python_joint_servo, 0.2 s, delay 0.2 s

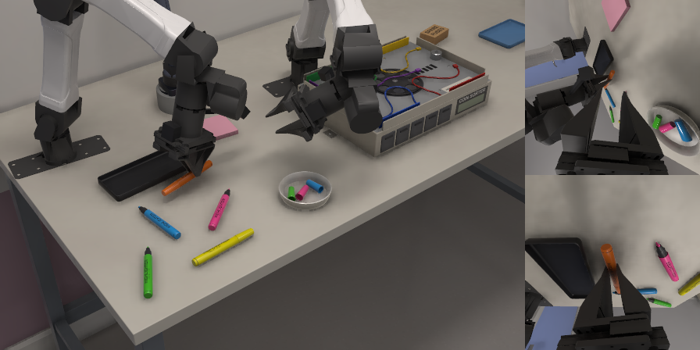R joints 41 15 107 67 103 112, 290 -98 33, 4 -26 -96, 94 33 -6, 14. L joints 21 34 79 81 34 -35, 326 61 107, -43 -73 -53, 51 29 -81, 34. Camera 1299 -520 822, -70 39 -60, 50 86 -2
right.servo_j([0.714, 0.257, 1.870, 1.164, 1.795, 1.959])
right.gripper.move(0.014)
left.servo_j([0.365, 0.599, 1.383, 1.419, 0.586, -0.603])
left.gripper.move(0.034)

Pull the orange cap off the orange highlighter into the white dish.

right.servo_j([0.765, 0.128, 1.942, 1.089, 1.857, 1.871])
right.gripper.move(0.004)
left.servo_j([0.490, 0.775, 1.074, 1.366, 0.554, -0.379])
